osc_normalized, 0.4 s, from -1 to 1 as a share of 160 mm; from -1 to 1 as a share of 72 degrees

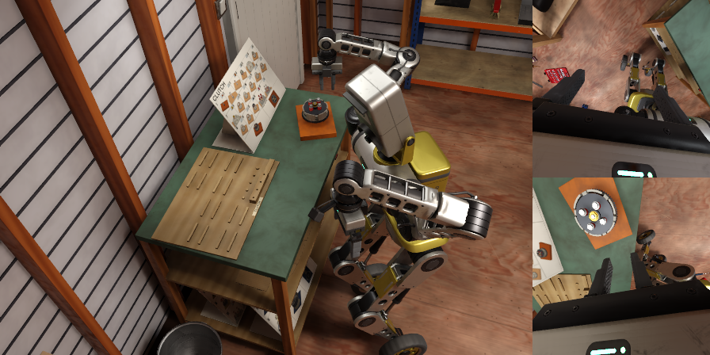R 67 -520 252, 0 1 -100, -94 34 0, 30. L 283 287 466, 0 0 -100, 0 -100 0, 110. Base. Camera 550 981 1527, -9 -66 -75, -97 24 -10

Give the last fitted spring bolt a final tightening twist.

done
